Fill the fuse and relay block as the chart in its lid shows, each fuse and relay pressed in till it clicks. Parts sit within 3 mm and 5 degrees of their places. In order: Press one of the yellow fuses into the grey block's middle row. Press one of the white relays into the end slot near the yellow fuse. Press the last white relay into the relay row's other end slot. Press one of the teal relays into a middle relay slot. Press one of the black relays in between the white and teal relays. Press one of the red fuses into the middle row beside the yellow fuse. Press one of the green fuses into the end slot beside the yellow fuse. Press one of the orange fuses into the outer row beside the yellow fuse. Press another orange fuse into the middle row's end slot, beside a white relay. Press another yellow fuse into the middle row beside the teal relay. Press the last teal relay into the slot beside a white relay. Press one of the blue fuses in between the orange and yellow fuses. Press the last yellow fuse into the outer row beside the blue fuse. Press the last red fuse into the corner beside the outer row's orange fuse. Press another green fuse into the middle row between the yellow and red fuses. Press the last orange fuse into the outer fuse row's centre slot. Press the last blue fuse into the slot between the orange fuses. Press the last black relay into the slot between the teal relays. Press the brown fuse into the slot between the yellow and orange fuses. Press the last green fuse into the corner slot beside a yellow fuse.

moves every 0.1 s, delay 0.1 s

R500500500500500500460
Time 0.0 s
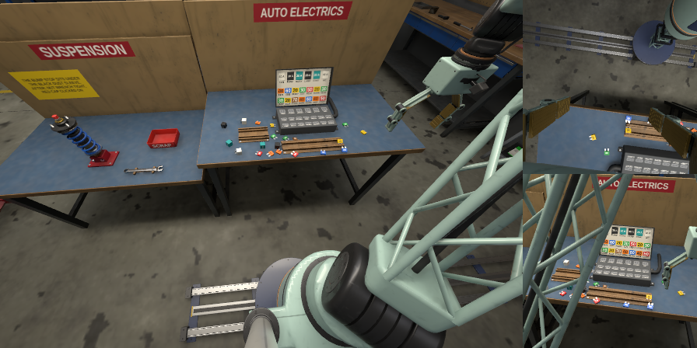C555 R648616387500600500400500492176e595455315

R499503506500505500460
R498508514499513500460
R496515525497522501500
R493521532496530501500
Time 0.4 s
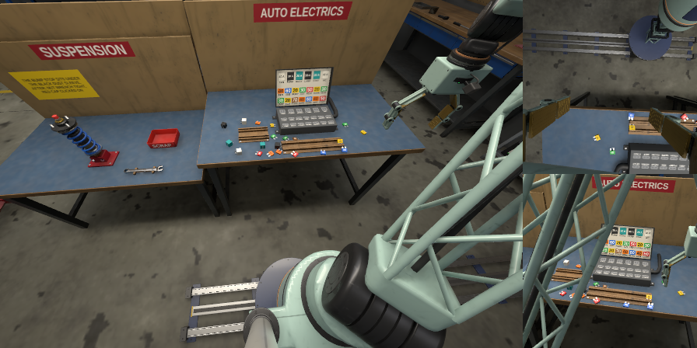C555 R647618391500600499400500505176e596456317

R493523537497534500500
R493523537497534498500
R493523537498534498460
R492524538498535497460
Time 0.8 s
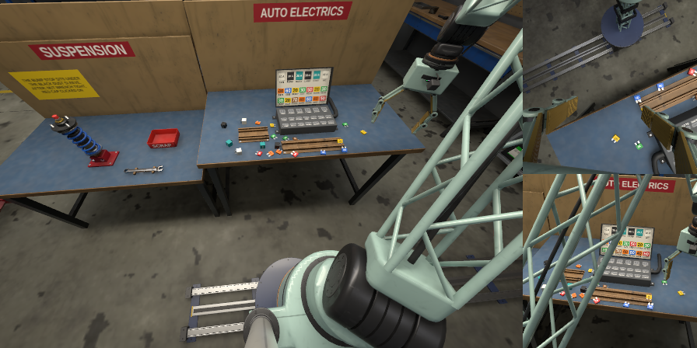C555 R644628407498600492415503553143e599466333

R493523537499535497460
R493523538499535496460
R494523537499535496460
R493523537499535495460
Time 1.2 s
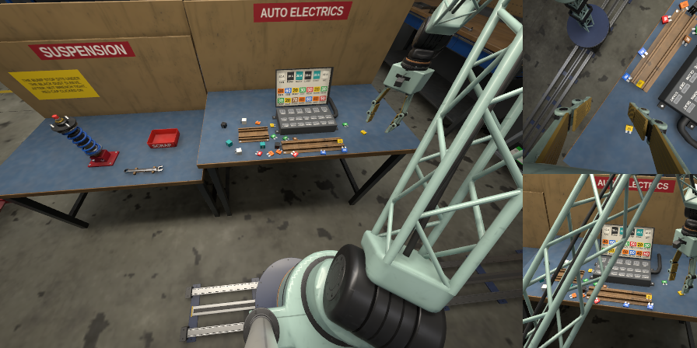C555 R641637423498599488453510588085e601478349

R493523537499536495460
R493523538500536494500
R493525538500536494500
R493524538500537493500
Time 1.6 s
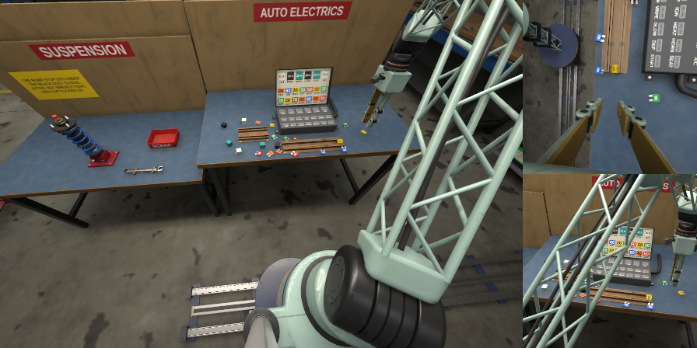C555 R639647439499599485506515599038e601491363

R493525539501537493500
R492525538501537493500
R493524538502537492500
R493525538502537492500
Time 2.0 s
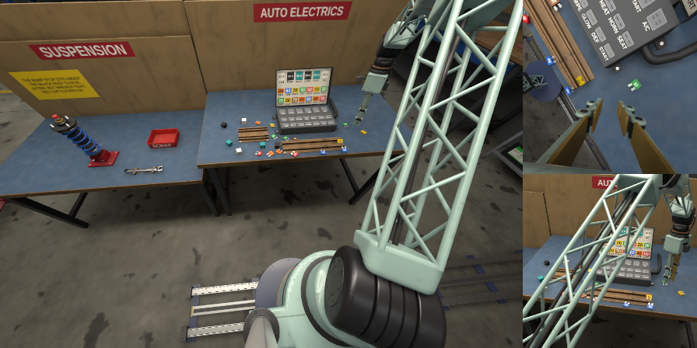C555 R635658455500599483558514580038e600507376

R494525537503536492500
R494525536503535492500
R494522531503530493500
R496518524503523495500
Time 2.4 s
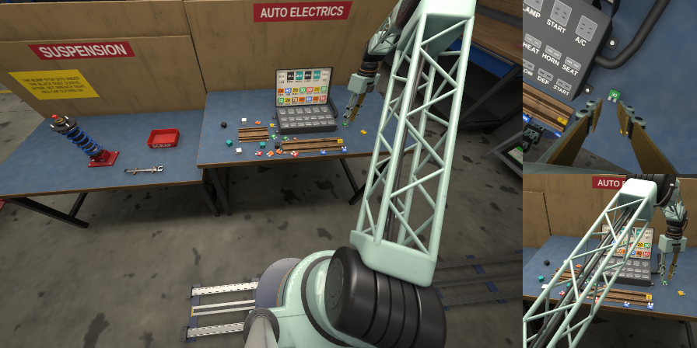C555 R633668470503599483592504539038e597523387

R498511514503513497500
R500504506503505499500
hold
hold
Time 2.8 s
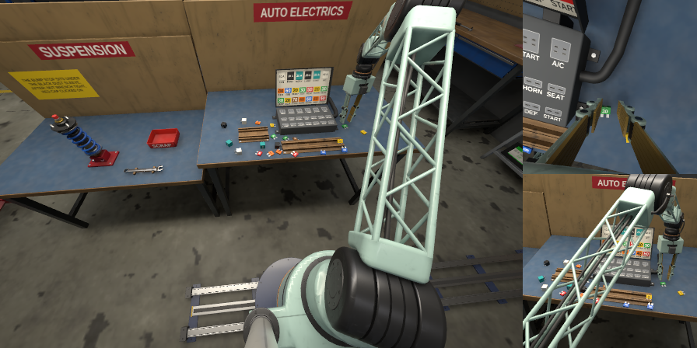C555 R632672476503599485597500523038e596531392

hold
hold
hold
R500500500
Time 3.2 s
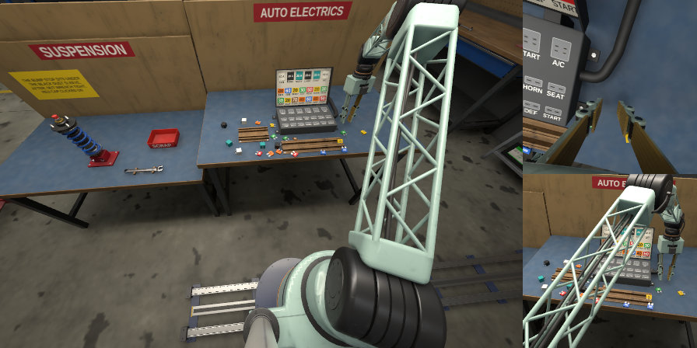C555 R632672475503599485597500523038e596529391

R501499499500498500500
R504496496501491500500
R507492493501481501500
R511492487502471502500
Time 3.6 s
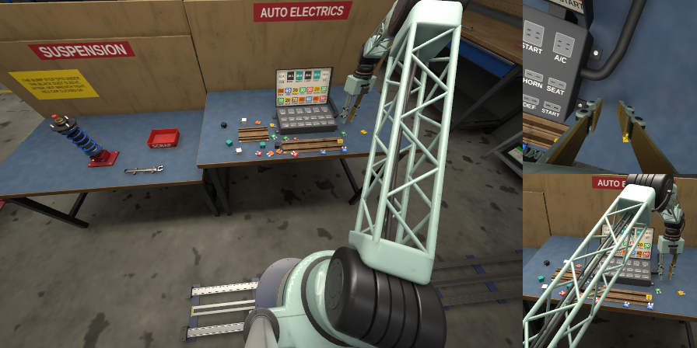C555 R633671474504599487595500532038e596528390

R515495485502464503500
R517497483502461502500
R517498484502461501500
R516500483502461500500
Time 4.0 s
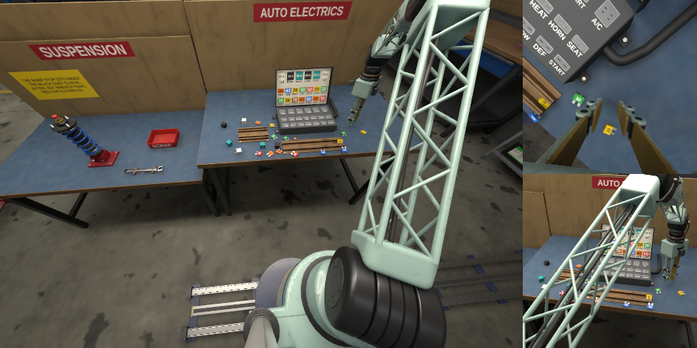C555 R639669468507600493565501576038e599518384

R516500483501461500500
R516500483500460499500
R516501483500460498500
R515502484500461497500
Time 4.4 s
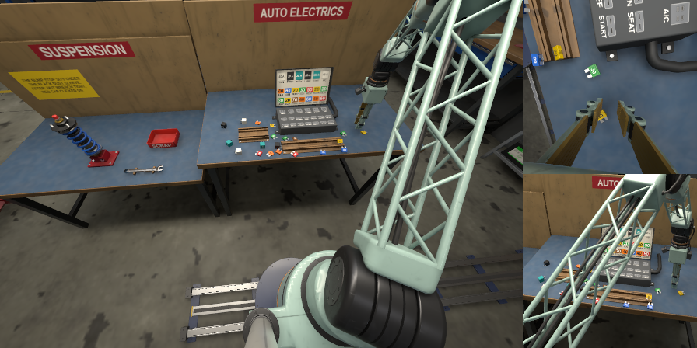C555 R646670461510600500511499599038e602510378

R515503484500463497500
R514505486500467497500
R511505489500474497500
R506504493499484498500
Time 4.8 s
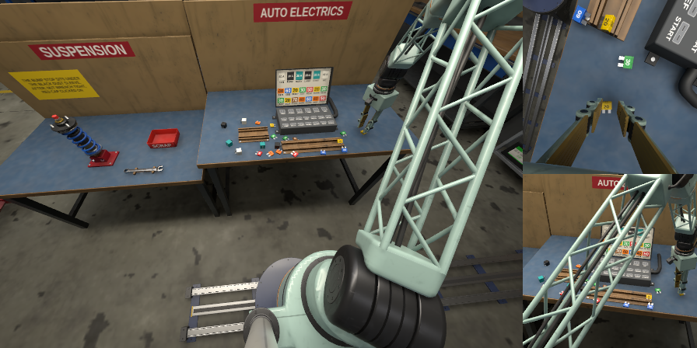C555 R652671454512599507460499592038e605505373

R502503497499493499500
R501501500
hold
hold
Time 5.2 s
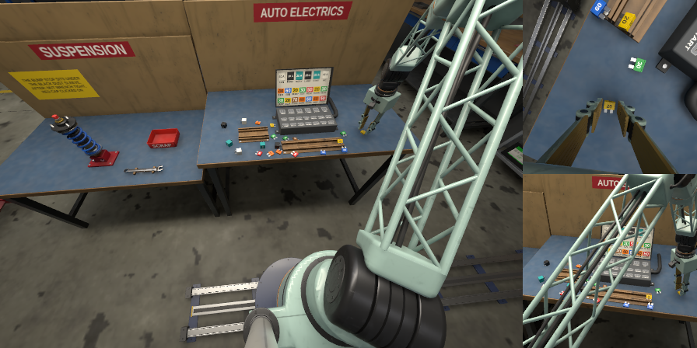C555 R653672453513599508451500587038e607504372

R500505500
R500510500
R501512500
R500508500
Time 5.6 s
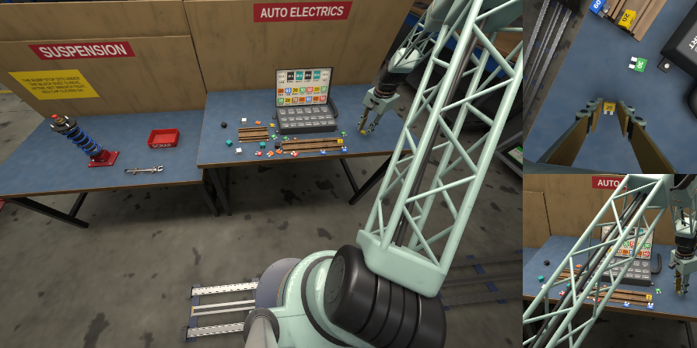C555 R653675453513599507451500587038e607506372

R500503500
hold
hold
R500500500500500500480
hold
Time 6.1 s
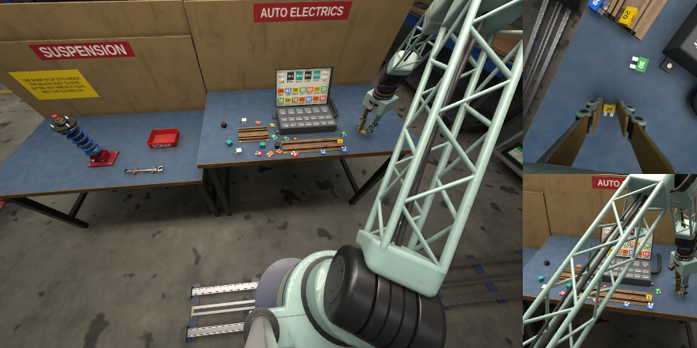C555 R653676453513599507451500587038e607507373

hold
hold
hold
hold
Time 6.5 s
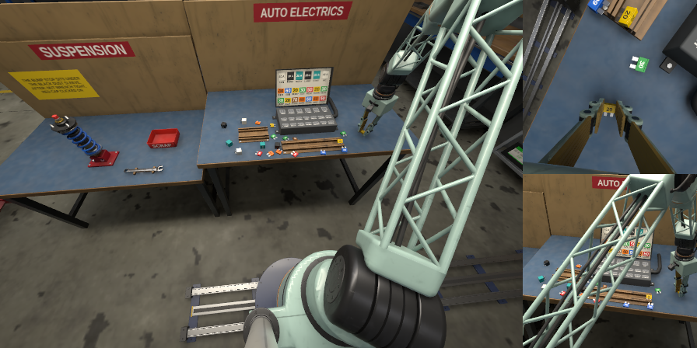C555 R653676453513599507451500587028e607507373

hold
hold
R500496500
R499492500501501500500
R495487501502504503500
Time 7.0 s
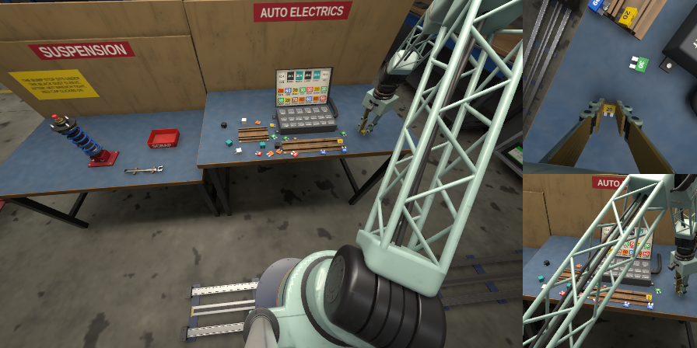C555 R653675453513599507451500587028e607507373

R491484503504507507500
R485483504506511512500
R479485505508514517500
R475486507509515519500
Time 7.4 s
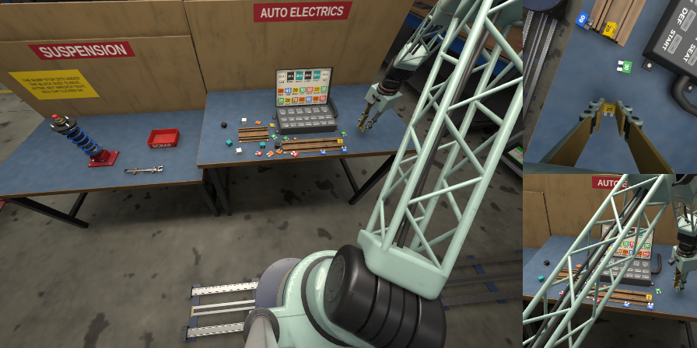C555 R648669454504599513464489593028e607502369

R475487507510516520500
R475488507510517520500
R476489507510517520500
R477490507510516520500
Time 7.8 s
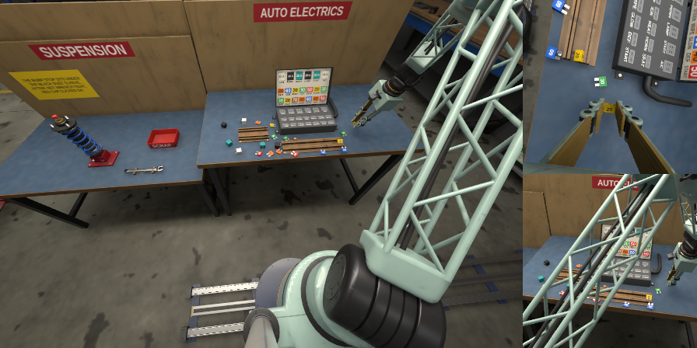C555 R638664457484595528492471595028e611498364

R478491507510515519500
R477492507510515519500
R477493506510515518500
R478493507510516518500
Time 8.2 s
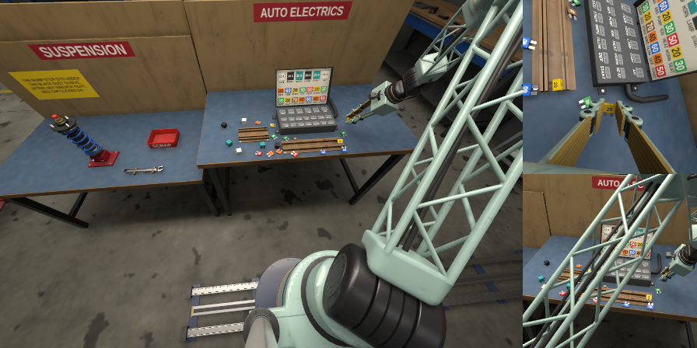C555 R628660460470584545523460589028e615496360

R477493507510516518500
R477494507510516519500
R476494507511516519500
R475495508512517520500
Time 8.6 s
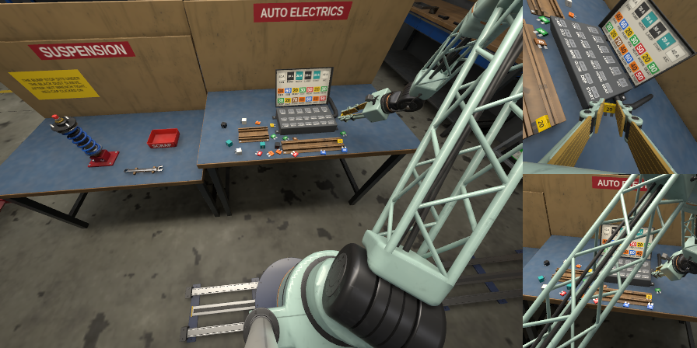C555 R618657463465568564553459574028e617496359

R473495508512519521500
R473495508512520521500
R473496508512519521500
R473499508513519521500
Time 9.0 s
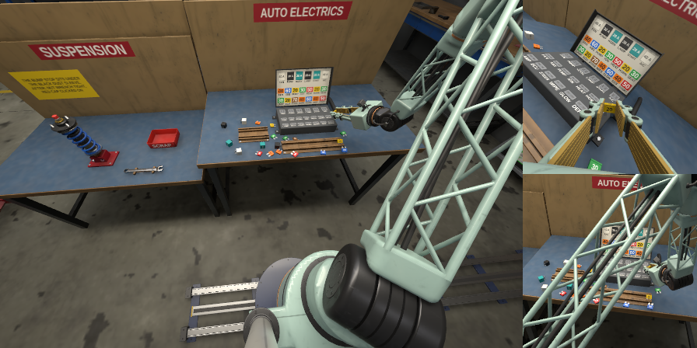C555 R607654467469547583581468549028e616501364

R473501509513519521500
R475504508512519520500
R477507507511518518500
R483512505509514513500
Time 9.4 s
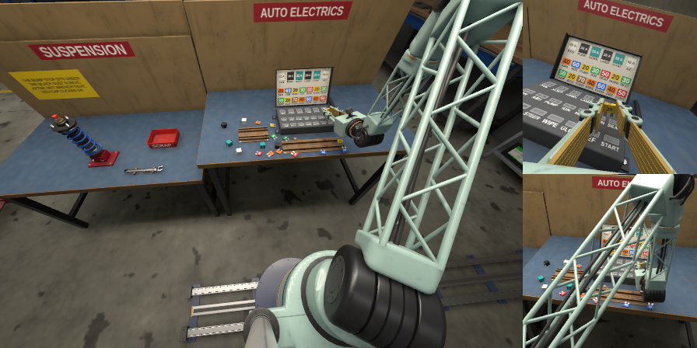C555 R596655470483527595597490521028e608513377

R488515503507510509500
R494511501505505505500
hold
hold
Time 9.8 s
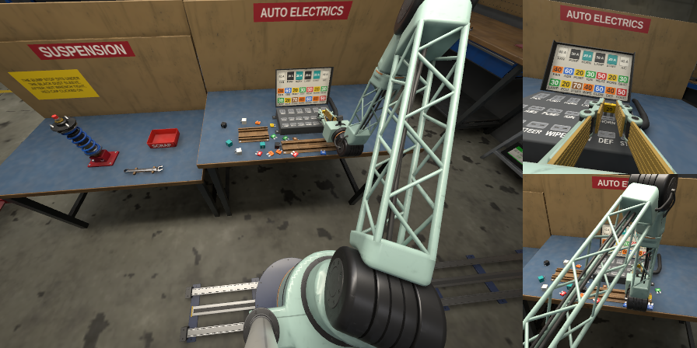C555 R592659471492517598600499508028e599526388

hold
R500502500
R501504500
R501505501
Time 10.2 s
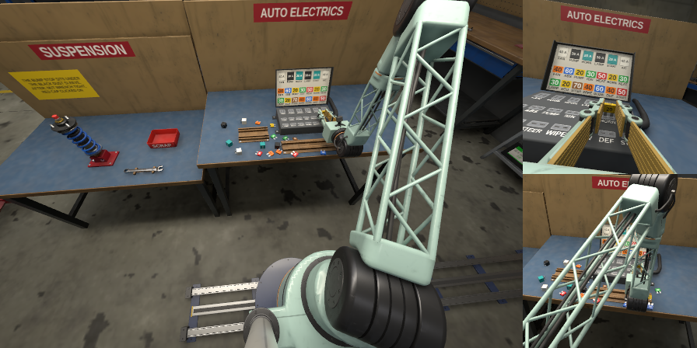C555 R592660471492517598600499509028e599527389

R500505501
R500505500
R500507500
hold
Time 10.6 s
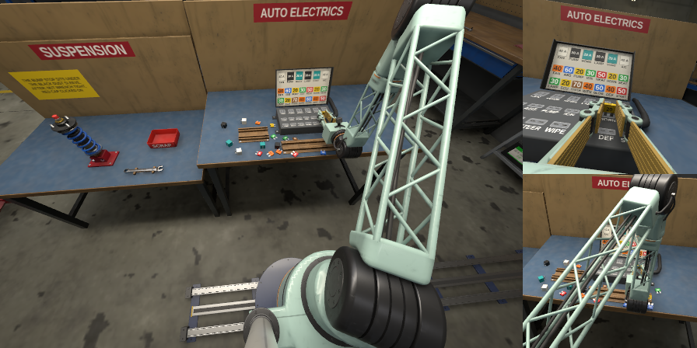C555 R592662471492516598600499509028e600530390

hold
hold
R500505501499500500500
R500508501499500500500
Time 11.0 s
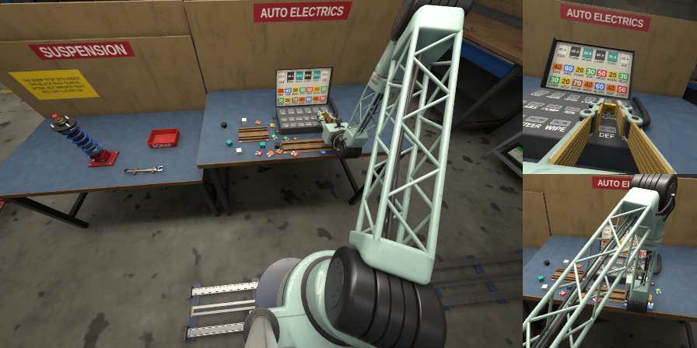C555 R592662471492517598600499509028e600530390

R500512501498500500500
R500515501497500500500
R500513501
hold
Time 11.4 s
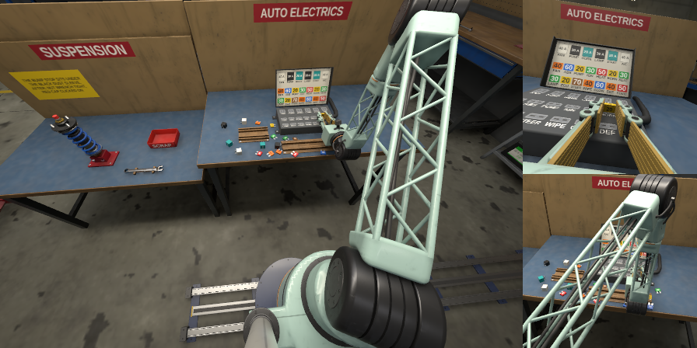C555 R592664472492516598600500509028e600533392

R500507501497500500500
R500502501499500500500
R500501500
hold
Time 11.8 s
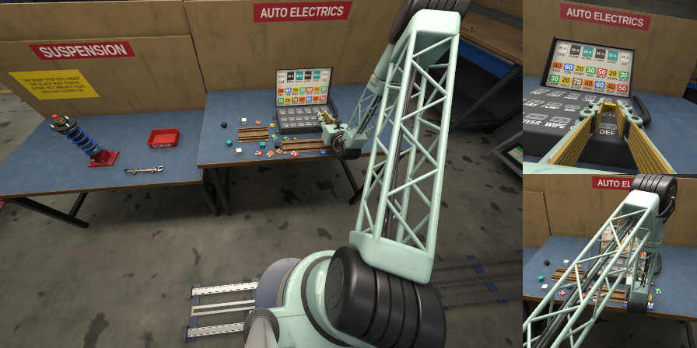C555 R592664471492516598600500509028e600532391

hold
R500501500500500500510
R500501500500500500505
hold
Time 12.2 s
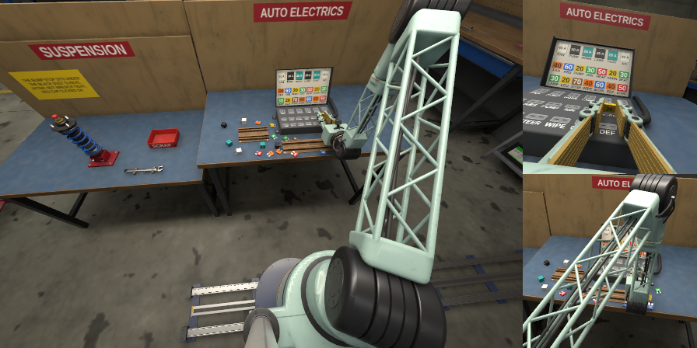C555 R592664471492516598600500508033e600532391

hold
R500498497
R501496492
R497490490500498498500
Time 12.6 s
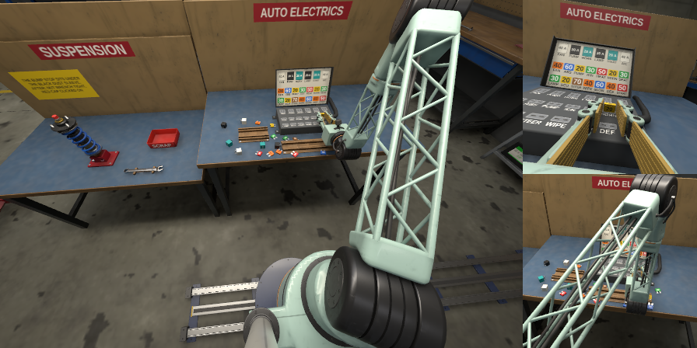C555 R592664470492517598600500508033e600532391

R490483492501495494500
R480479496502490489500
R469481498503485483500
R461486501504480478504
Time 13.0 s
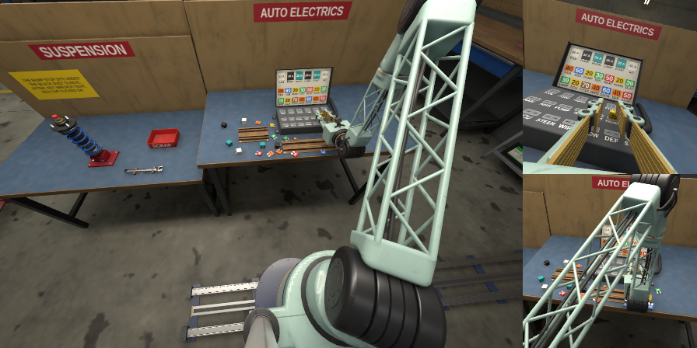C555 R586657467484516597598488518033e600526388

R457488502506478475500
R457491502508477475500
R457495503509476475500
R459496504511476475500
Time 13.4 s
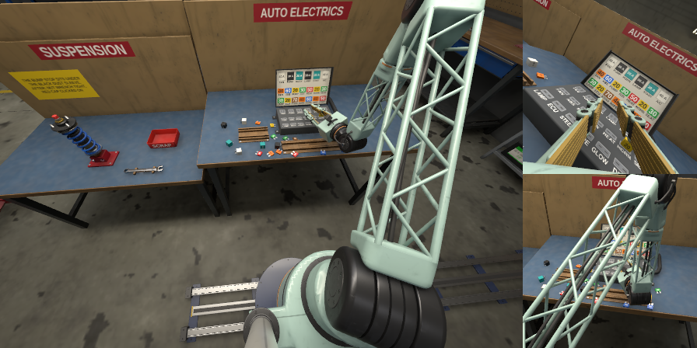C555 R568652468463518591578452541037e598520385

R460496503513476476500
R460498503514476476500
R461499504515476476500
R461499503516477477500
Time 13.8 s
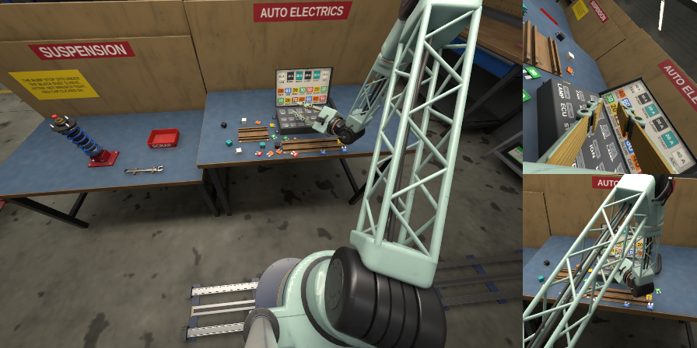C555 R551651470441519578539422548037e595518385

R462500503517477477500
R463501504518477477500
R464502504519477478500
R463502503520477479500
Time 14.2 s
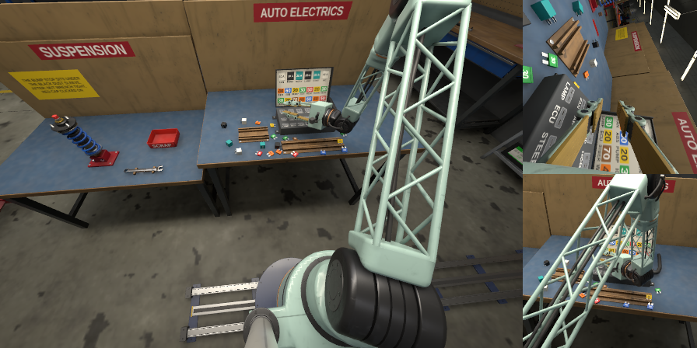C555 R535651472425524562495405531037e590517387

R464503503520477480500
R465503504521478480500
R466503504522478480500
R465503504523477481500
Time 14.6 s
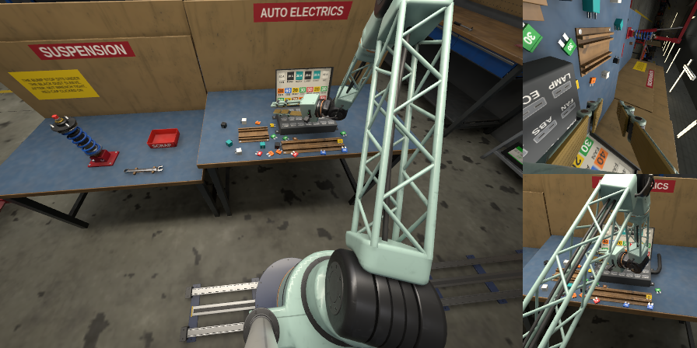C555 R520652473416532544462408494037e582518389

R466504504523477482500
R465506504523477483500
R466505503523477484500
R466506504523476484500
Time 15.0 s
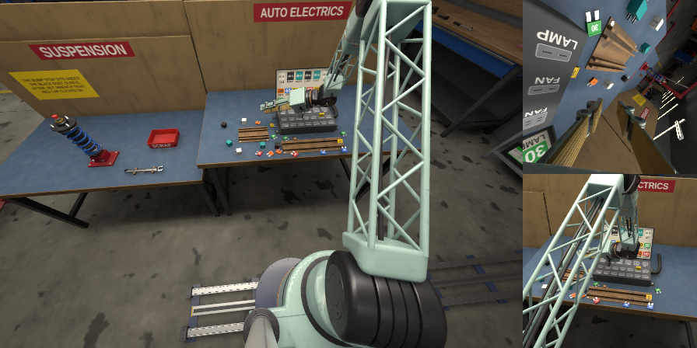C555 R505654475413543526450430449037e571518391

R466507504524476484500
R466508504524476485500
R466510504524475486500
R467512505523476487500
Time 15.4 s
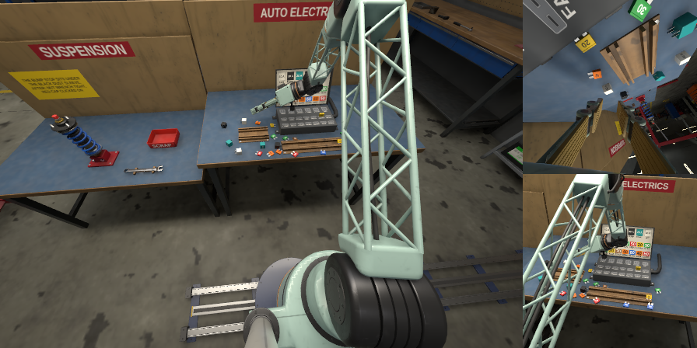C555 R491658477418556511465465413037e558518393

R469514504521477488500
R474516503518481490500
R481519503513486493500
R489516501507492496500
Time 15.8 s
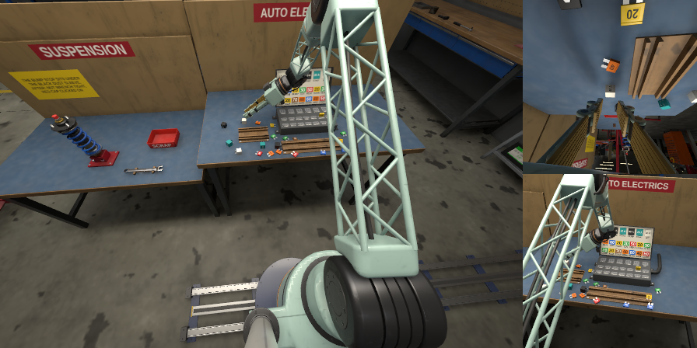C555 R479664478425566503493496400037e546521395

hold
R500500500
R500499500
R499501500500500500500
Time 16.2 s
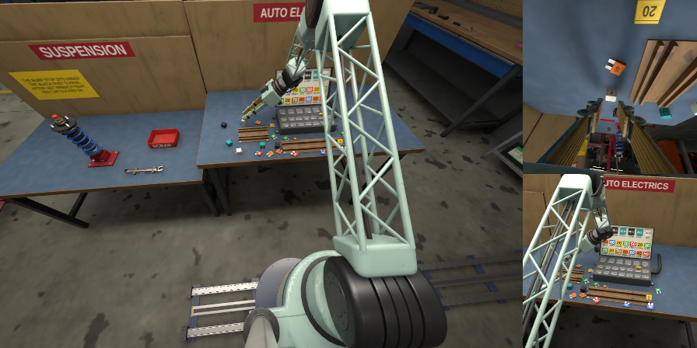C555 R477667479427568502497500400037e542524396

R499505500
R499513500500499500500
R499519500500498500500
R499518500
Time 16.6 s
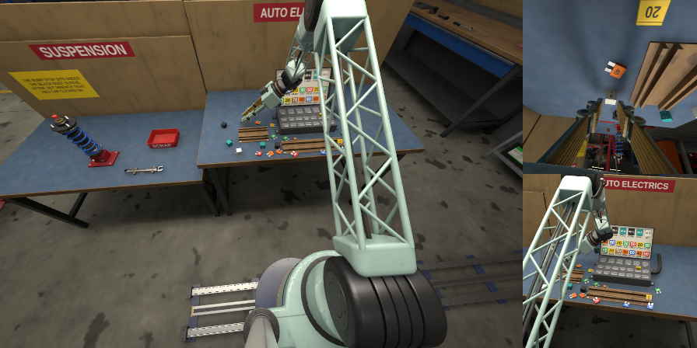C555 R476671479427568501499500400037e542526397

R500512500
R500505500
hold
hold
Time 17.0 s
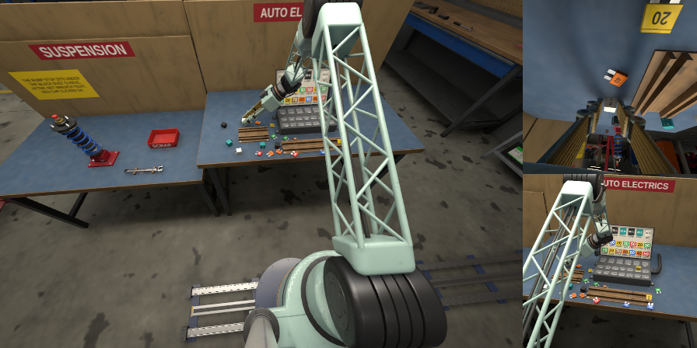C555 R476675479427568500500500400037e542530399

R500500500500500500480
hold
hold
hold
hold
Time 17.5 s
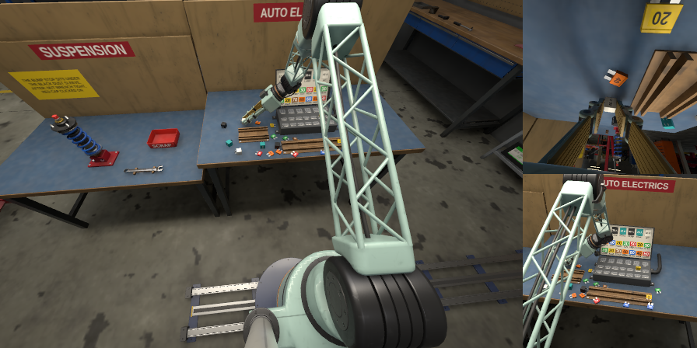C555 R476675479427568500500500400027e542530399

hold
hold
hold
R500497500
R501492500
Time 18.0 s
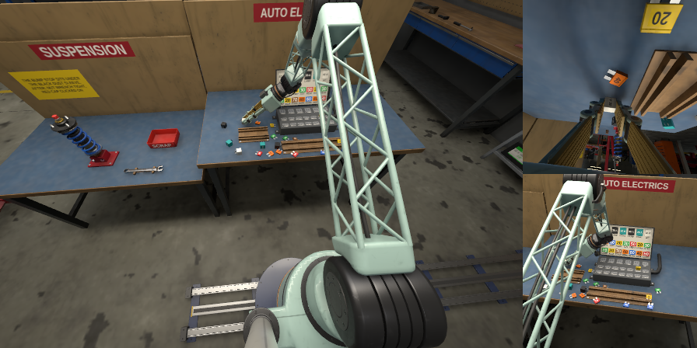C555 R476675479427568500500500400026e542530399

R507484501500500497500
R514477502501500494500
R529472504501499489500
R542473506500499483500
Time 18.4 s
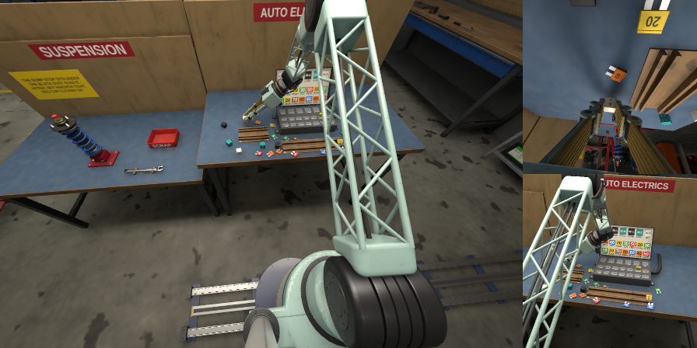C555 R479669479429570501499501400026e543524396

R553476508500499479500
R558480509500499477500
R561483510501499475500
R561485510501499474500
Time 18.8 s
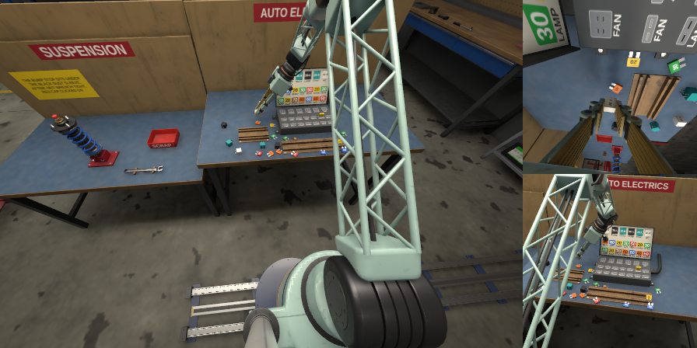C555 R500659482449586501500502400026e545512389

R561487510501499474500
R562490510501499473500
R563491510501499473500
R562491510501499473500
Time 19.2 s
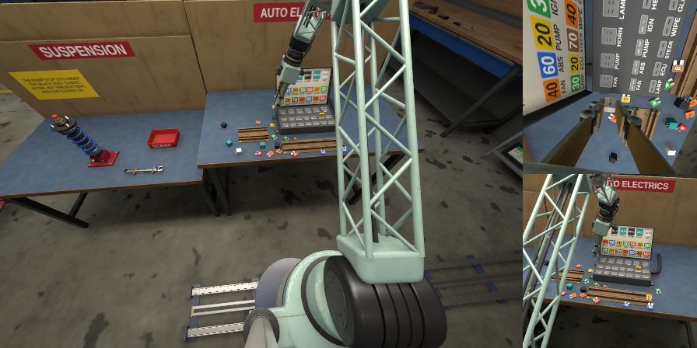C555 R526653485479598501503502400026e546506385

R563493510501499473500
R563495510501499472500
R563496510502499472500
R563498510502499472500
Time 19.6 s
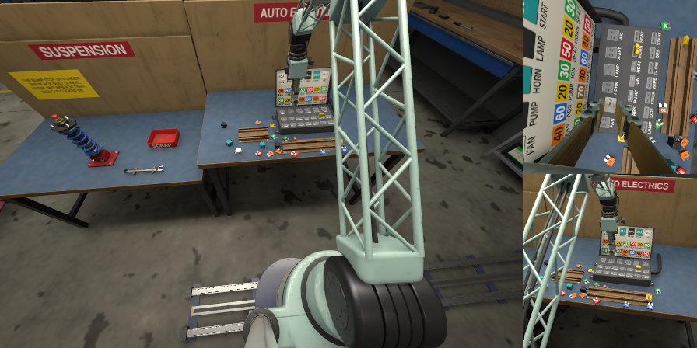C555 R552650489513599502505501400026e544506386

R563501510502499472500
R562504511502498473500
R558508510501498474500
R552511508501499477500
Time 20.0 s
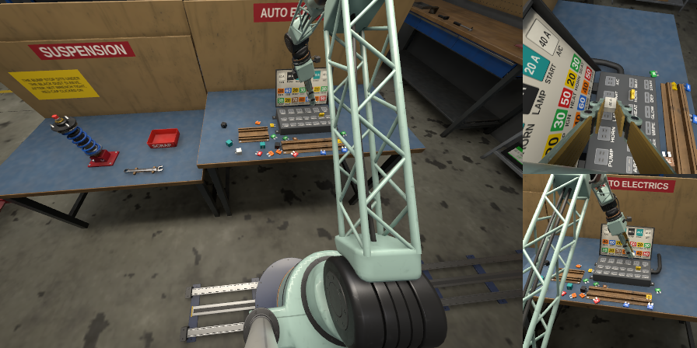C555 R579650493546588504507501400026e544512389

R537517506502499482500
R523519503502499488500
R510512502501499493500
hold
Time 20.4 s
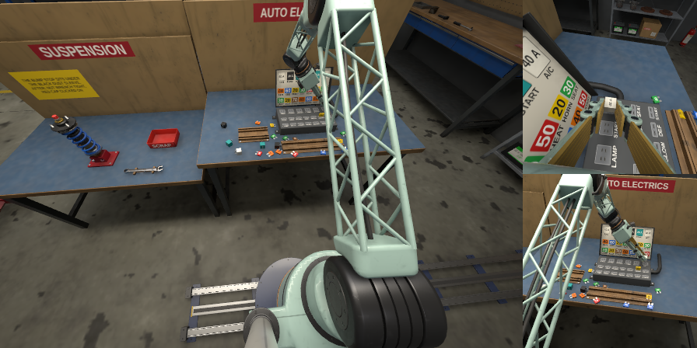C555 R595656495566575505508500400026e543523395

R500500500
hold
hold
hold
